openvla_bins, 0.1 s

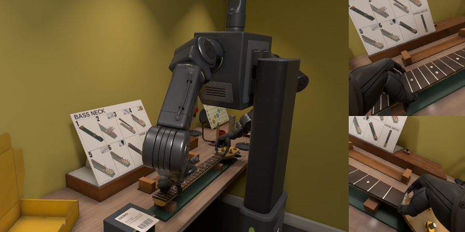R 238 184 1397, -24 97 -6, -82 -17 54, 18, tips 12 18 104, 12 59 105, 5 37 53, -8 36 47, -18 36 43. L -8 280 1037, 22 79 57, 84 15 -53, 34, tips 12 -8 105, 12 -71 105, 5 -38 53, -8 -36 47, -18 -35 43. Base. Camera 525, 3 -97 -24

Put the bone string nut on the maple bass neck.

128 128 128 128 128 128 0 128 128 128 128 128 128 128 128 128 128 128 128 128 128 128 128 128 128 128 128 128 61 128 128 128 128 128 128 128 128 128 128 128 128 128 128 128 128 128 128
